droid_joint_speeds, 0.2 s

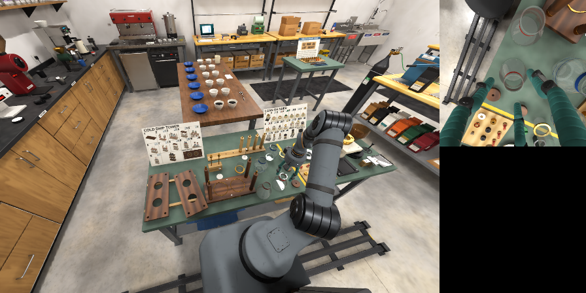R joints 76 -42 51 102 -8 31 -23, 414 -367 160, 0 0 -100, 32 95 0, 76. Torso joints 879. Base. Camera 17 151 953, 66 -16 -73, -23 -97 0

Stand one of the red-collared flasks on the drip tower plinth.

[-0.03, 0.04, 0.30, -0.12, 0.05, -0.22, 0.04, 0.41, 0.000, 0.000, 0.000, 0.00]
